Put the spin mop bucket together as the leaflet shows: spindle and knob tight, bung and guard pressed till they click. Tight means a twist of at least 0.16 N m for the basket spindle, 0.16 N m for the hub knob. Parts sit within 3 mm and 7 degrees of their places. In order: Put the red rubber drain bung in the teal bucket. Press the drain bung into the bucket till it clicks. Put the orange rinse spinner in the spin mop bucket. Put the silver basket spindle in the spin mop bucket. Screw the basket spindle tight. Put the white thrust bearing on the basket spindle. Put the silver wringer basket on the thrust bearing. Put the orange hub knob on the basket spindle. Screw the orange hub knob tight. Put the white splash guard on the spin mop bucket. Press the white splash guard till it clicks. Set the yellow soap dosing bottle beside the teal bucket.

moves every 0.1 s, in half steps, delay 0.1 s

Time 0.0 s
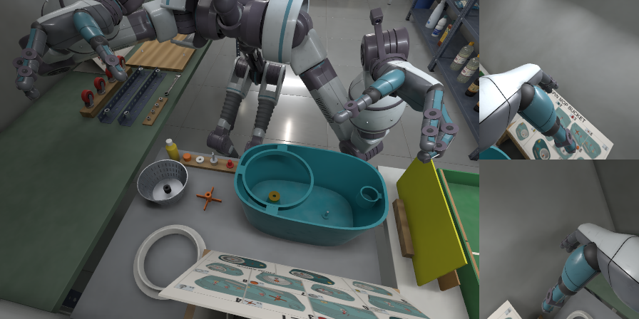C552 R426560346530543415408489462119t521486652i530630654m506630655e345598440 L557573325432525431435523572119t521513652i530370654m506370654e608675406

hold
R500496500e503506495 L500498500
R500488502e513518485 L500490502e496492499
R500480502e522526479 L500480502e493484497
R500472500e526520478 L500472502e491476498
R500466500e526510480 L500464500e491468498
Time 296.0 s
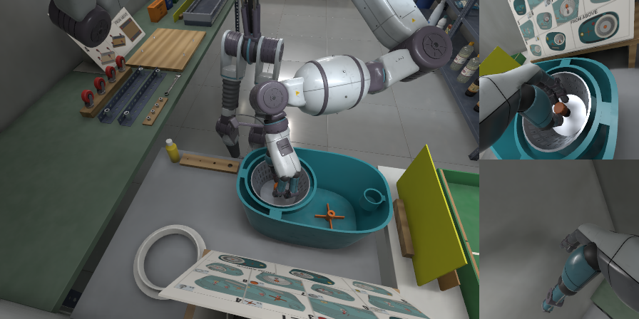C552 R426491346530543415408489462119t521486652i530630654m506630655e388571435 L525652349501600500454501589023t512463653i543425654m516415655e620591414

Lt515503500i489490500m487507500
Lt518500500i485491500m488511500
Lt513498500i488496500m493510500
Lt506495499i494502499m498507499
Lt500492499i498506500m502505499
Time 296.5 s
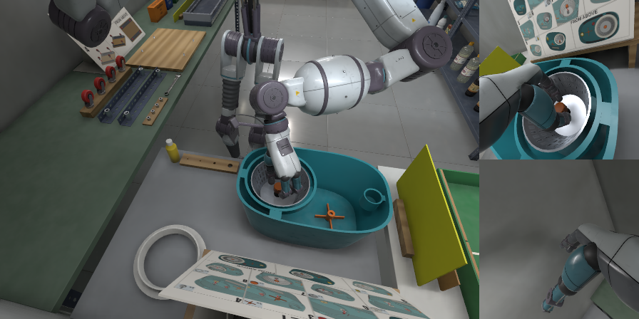C552 R426491346530543415408489462119t521486652i530630654m506630655e388571435 L525652349501600500454501589026t531465653i527414654m500425655e620591414

Lt498492499i499507500m504504499
Lt497495500i500505500m503502500
Lt496497500i502504499m503500500
Lt495497499i504504499m503499499
Lt493497499i505505499m504497499
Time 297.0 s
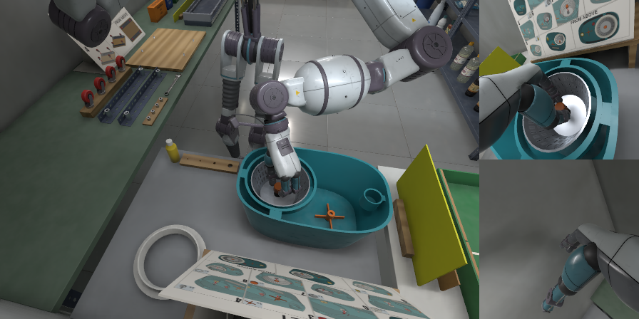C552 R426491346530543415408489462119t521486652i530630654m506630655e388571435 L525651349501600500454501589017t529461653i527419654m504427655e620591414

Lt491497499i506506499m505497499
Lt490496499i506507499m506497499
Lt491495499i505508499m507499499
Lt493494499i504507499m506500499
Lt495494499i502506499m503501499
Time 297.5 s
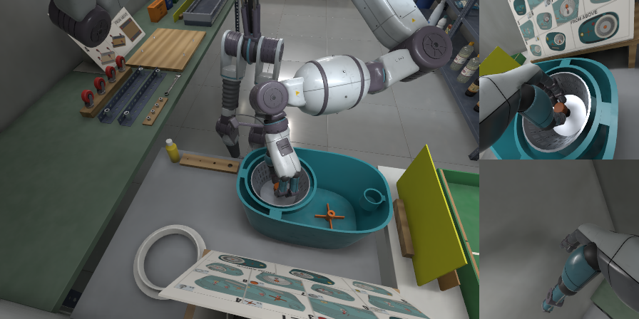C552 R426491346530543415408489462119t521486652i530630654m506630655e388571435 L525652349501600500454501589019t517461653i538425654m515419655e620591414

Lt495501500i503500500m502498500
Lt496504500i505498501m500495500
Lt498505500i504496501m498496500
Lt504505500i499493500m493499500
Lt512504500i491491500m488505500
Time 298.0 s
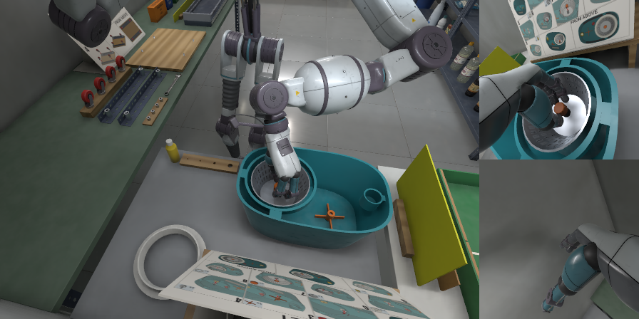C552 R426491346530543415408489462119t521486652i530630654m506630655e388571435 L525652349501600500454501589025t512465653i543424655m515414655e620591414

Lt517501500i486491500m487510500
Lt515498500i487494500m491511500
Lt509496499i492499499m496508499
Lt502493499i496504499m501506499
Lt499492499i499506499m504505499
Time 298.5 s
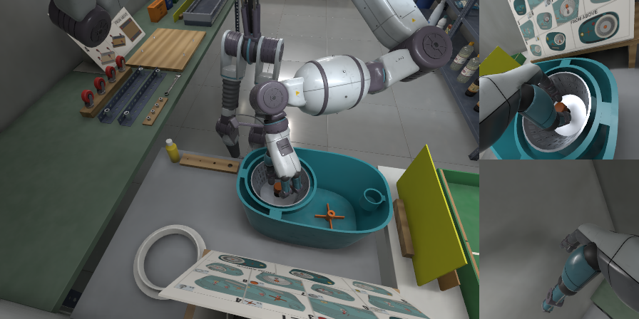C552 R426491346530543415408489462119t521486652i530630654m506630655e388571435 L525652349501600500454501589022t531463653i526415654m500427654e620591414

Lt497494500i500506500m504503500
Lt497496500i501504500m503501500
Lt495497500i503504500m502499500
Lt494497499i504504499m503498499
Lt492497499i506505499m505497499
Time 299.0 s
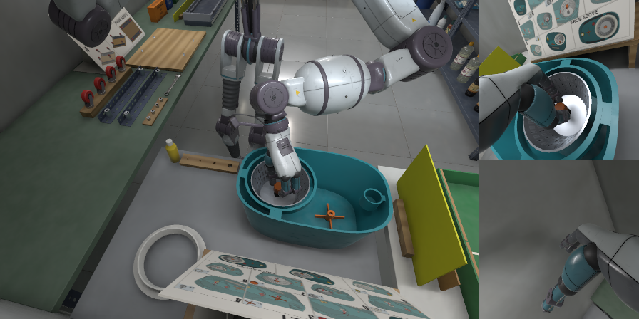C552 R426491346530543415408489462119t521486652i530630654m506630655e388571435 L525651349501600500454501589018t529461653i528419654m505427655e620591414

Lt491496498i506507499m506497499
L500502500t491495499i506507500m507498499
Lt492494499i505507500m506499499
Lt494493499i503507499m504500499
Lt495499500i503502500m502498500
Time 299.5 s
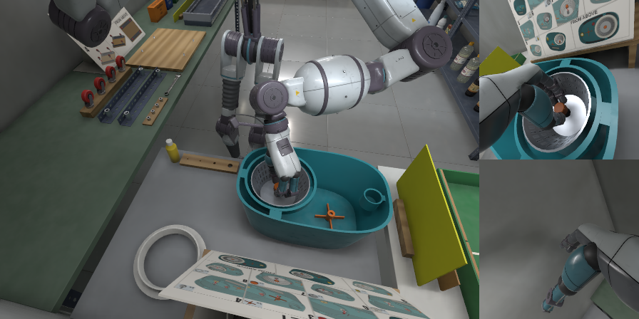C552 R426491346530543415408489462119t521486652i530630654m506630655e388571435 L525652349501600500454501589019t517461653i538425654m514419655e620591414

Lt496503500i504499500m501496500
Lt496504500i504497500m500496500
Lt501505500i501495500m496498500
Lt509504500i494491500m490503500
Lt516503500i488490500m486508500
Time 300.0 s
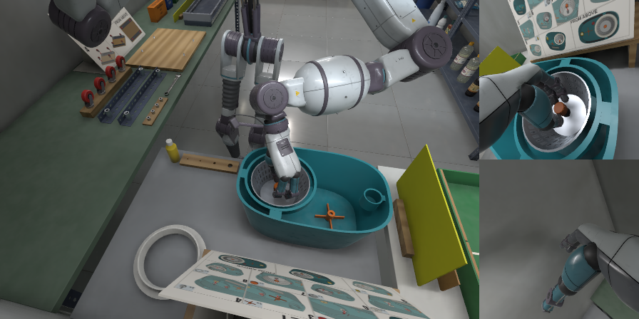C552 R426491346530543415408489462119t521486652i530630654m506630655e388571435 L525652349501600500454501589027t515466653i541421654m511415655e620591414

Lt518500500i486492500m489511500
Lt511497500i490497500
Lt504494499i495502500m500507499
Lt499492499i498506500m503505499
Lt498492499i499507499m504505499
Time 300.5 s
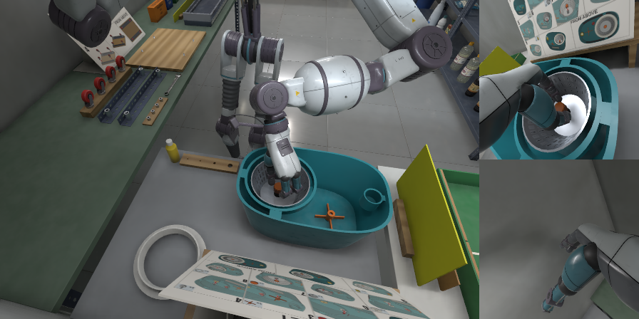C552 R426491346530543415408489462119t521486652i530630654m506630655e388571435 L525652349501600500454501589019t531462653i526416654m502428655e620591414

Lt497495499i500505499m503501499
Lt496497499i502504499m502500499
Lt494497499i504504499m503498499
Lt493497499i506505499m504498499
Lt491496499i506506499m506497499
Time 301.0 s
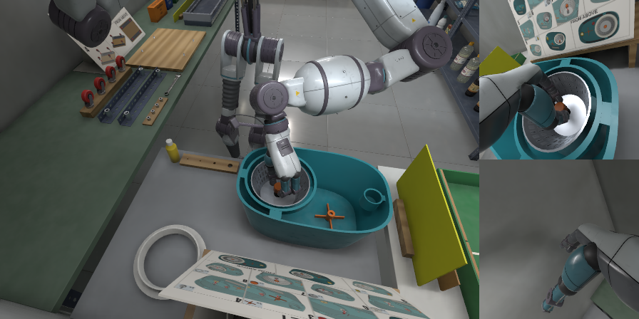C552 R426491346530543415408489462119t521486652i530630654m506630655e388571435 L525652349501600500454501589019t526461653i530419654m506424655e620591414

Lt491495499i506507500m506498500
Lt491494499i505508500m506499500
Lt493494499i504507499m505500499
Lt495493499i502506499m503500499
Lt495501500i503500500m502497500
